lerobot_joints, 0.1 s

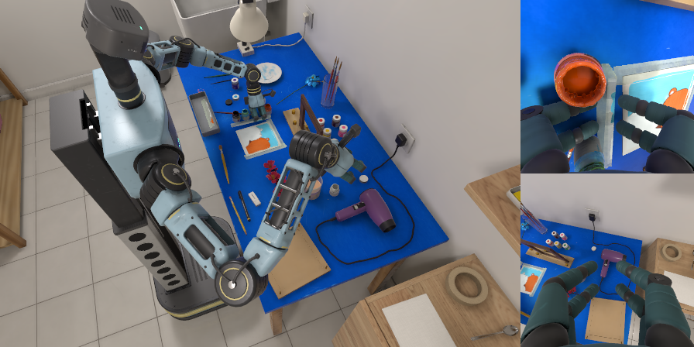R joints 52 70 -25 118 76 -85 113, 519 -299 442, 62 17 -77, 26 -96 -1, 24, tips 19 -20 131, 19 20 131, -19 20 131, -19 -20 131. L joints 46 50 -74 63 95 -59 88, 473 315 -2, -2 -34 -94, -7 -94 34, 22, tips 19 19 109, 19 -18 109, -19 -18 109, -19 19 109. Torso joints 757. Base. Camera 161 -730 1185, 15 54 -83, 94 -34 -5
{"right_j1.pos": 52.4, "right_j2.pos": 69.8, "right_j3.pos": -24.7, "right_j4.pos": 118.2, "right_j5.pos": 76.2, "right_j6.pos": -84.8, "right_j7.pos": 113.0, "right_grip.pos": 21, "right_thumb_x.pos": 18.9, "right_thumb_y.pos": -20.4, "right_thumb_z.pos": 130.7, "right_index_x.pos": 18.6, "right_index_y.pos": 19.7, "right_index_z.pos": 131.4, "right_middle_x.pos": -18.6, "right_middle_y.pos": 19.8, "right_middle_z.pos": 131.0, "right_ring_x.pos": -18.6, "right_ring_y.pos": -20.1, "right_ring_z.pos": 130.9, "left_j1.pos": 45.6, "left_j2.pos": 49.6, "left_j3.pos": -74.2, "left_j4.pos": 63.1, "left_j5.pos": 95.5, "left_j6.pos": -59.2, "left_j7.pos": 88.0, "left_grip.pos": 19, "left_thumb_x.pos": 18.6, "left_thumb_y.pos": 19.4, "left_thumb_z.pos": 109.3, "left_index_x.pos": 18.6, "left_index_y.pos": -18.4, "left_index_z.pos": 108.5, "left_middle_x.pos": -18.6, "left_middle_y.pos": -18.0, "left_middle_z.pos": 108.6, "left_ring_x.pos": -18.6, "left_ring_y.pos": 18.9, "left_ring_z.pos": 109.1, "t1.pos": 757.4, "forward.pos": 0.0, "left.pos": 0.0, "turn_left.pos": 0.0}

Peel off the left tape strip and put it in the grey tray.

{"right_j1.pos": 52.4, "right_j2.pos": 69.7, "right_j3.pos": -24.8, "right_j4.pos": 118.2, "right_j5.pos": 76.1, "right_j6.pos": -84.9, "right_j7.pos": 113.0, "right_grip.pos": 21, "right_thumb_x.pos": 18.9, "right_thumb_y.pos": -20.3, "right_thumb_z.pos": 130.6, "right_index_x.pos": 18.6, "right_index_y.pos": 19.7, "right_index_z.pos": 131.5, "right_middle_x.pos": -18.6, "right_middle_y.pos": 19.0, "right_middle_z.pos": 130.6, "right_ring_x.pos": -18.6, "right_ring_y.pos": -20.1, "right_ring_z.pos": 131.1, "left_j1.pos": 48.5, "left_j2.pos": 50.1, "left_j3.pos": -79.3, "left_j4.pos": 70.0, "left_j5.pos": 82.8, "left_j6.pos": -58.2, "left_j7.pos": 101.9, "left_grip.pos": 22, "left_thumb_x.pos": 18.6, "left_thumb_y.pos": 19.4, "left_thumb_z.pos": 109.7, "left_index_x.pos": 18.6, "left_index_y.pos": -20.8, "left_index_z.pos": 109.6, "left_middle_x.pos": -18.6, "left_middle_y.pos": -21.9, "left_middle_z.pos": 109.7, "left_ring_x.pos": -18.6, "left_ring_y.pos": 19.3, "left_ring_z.pos": 109.6, "t1.pos": 757.4, "forward.pos": 0.0, "left.pos": 0.0, "turn_left.pos": 0.0}
